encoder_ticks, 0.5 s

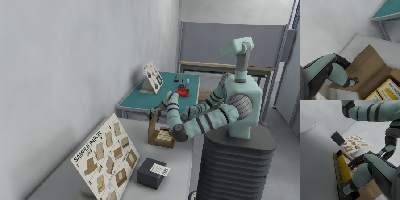R joints 21 35 -49 118 36 -38 19, 374 8 26, 27 41 -87, 47 73 49, 51, tips 13 8 101, 18 70 105, 4 71 105. L joints 60 31 -51 108 67 -116 106, 502 43 135, 5 0 -100, -100 4 -5, 27, tips 13 -21 104, 18 -61 105, 3 -61 105. Torso joints 289. Base. Camera 261 1252 787, 20 -90 -38, -97 -23 2
2283,2444,1487,3395,2457,1614,2263,51,13,8,101,18,70,105,4,71,105,2732,2398,1466,3277,2807,730,3249,27,13,-21,104,18,-61,105,3,-61,105,289,0,0,2048

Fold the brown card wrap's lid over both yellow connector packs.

2279,2441,1482,3382,2450,1630,2254,62,14,-4,101,18,70,105,4,70,105,2795,2366,1505,3101,2953,737,3152,21,13,-29,104,17,-62,105,4,-61,105,289,0,0,2048
